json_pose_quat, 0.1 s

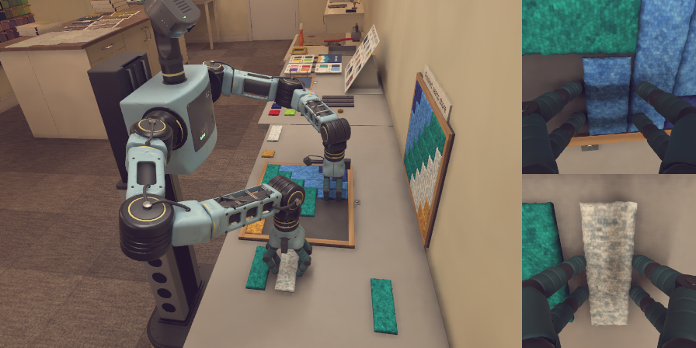R 394 -288 18, 0 0 -100, 100 0 0, 43, tips 19 -30 131, 19 30 131, -19 30 131, -19 -30 131. L 496 40 25, 0 11 -99, 0 99 11, 52, tips 19 34 131, 19 -34 131, -19 -34 131, -19 34 131. Base. Camera 495 -942 711, -19 82 -53, 98 18 -7
{"right": {"position": [0.394, -0.288, 0.018], "rotation": [0.000, 0.708, 0.706, -0.001], "gripper": 0.043, "thumb": [0.019, -0.030, 0.131], "index": [0.019, 0.030, 0.131], "middle": [-0.019, 0.030, 0.131], "ring": [-0.019, -0.030, 0.131]}, "left": {"position": [0.496, 0.040, 0.025], "rotation": [0.002, -0.002, -0.998, -0.055], "gripper": 0.052, "thumb": [0.019, 0.034, 0.131], "index": [0.019, -0.034, 0.131], "middle": [-0.019, -0.034, 0.131], "ring": [-0.019, 0.034, 0.131]}, "base": [0.000, 0.000, 0.000]}

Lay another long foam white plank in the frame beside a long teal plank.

{"right": {"position": [0.392, -0.281, 0.042], "rotation": [-0.001, 0.693, 0.721, -0.001], "gripper": 0.029, "thumb": [0.019, -0.026, 0.130], "index": [0.019, 0.024, 0.130], "middle": [-0.019, 0.025, 0.130], "ring": [-0.019, -0.024, 0.130]}, "left": {"position": [0.497, 0.045, 0.025], "thumb": [0.019, 0.033, 0.131], "index": [0.019, -0.035, 0.131], "ring": [-0.019, 0.033, 0.131]}}
